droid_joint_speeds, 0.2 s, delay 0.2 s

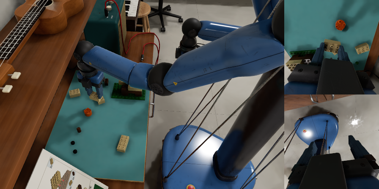R joints 0 -41 138 0 -97 0, 192 -215 808, 0 0 -100, 0 -100 0, 94. L joints -28 36 54 0 -92 101, 572 -47 796, -2 0 -100, 96 -30 -2, 40. Torso joints 662. Base. Camera 331 558 1510, 4 -65 -76, -100 -8 1

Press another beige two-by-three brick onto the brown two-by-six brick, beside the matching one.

[-0.04, 0.00, 0.01, -0.01, 0.00, 0.04, 0.00, -0.42, -0.18, 0.42, 0.05, -0.21, 0.99, 0.69, 0.000, 0.000, 0.000, 0.00]
